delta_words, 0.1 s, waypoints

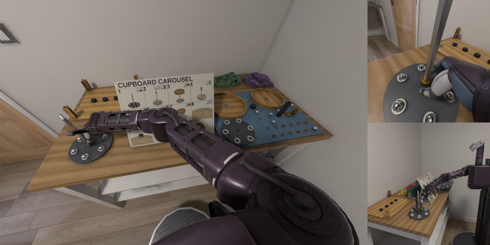R -446 482 315, -41 86 -29, -59 0 81, 19, tips 12 18 104, 13 60 105, 5 37 57, -8 36 50, -18 33 45. Base. Head -26 49. Camera 526, 0 75 66, 100 0 0

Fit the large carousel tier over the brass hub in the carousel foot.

R open 1t500500500i500501500m500500503r500498505l500500502 B500500500 E502499
